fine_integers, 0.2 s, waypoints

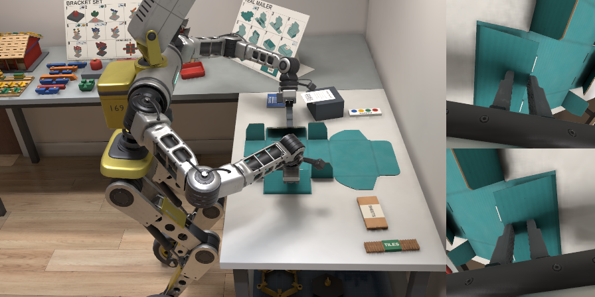R 464 -154 45, 1 50 -87, -1 -87 -50, 20. L 469 134 52, 0 -51 -86, -1 -86 51, 21. Base. Camera 423 -1373 1017, -11 81 -58, 99 8 -8
46363,-15430,4508,-26170,205,-147,2046,46917,13430,5169,26037,-184,20,2150,0,0,0

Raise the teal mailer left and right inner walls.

46364,-15560,3030,-26200,223,-130,2029,46900,13947,3013,26122,-142,-72,2036,8,10,3
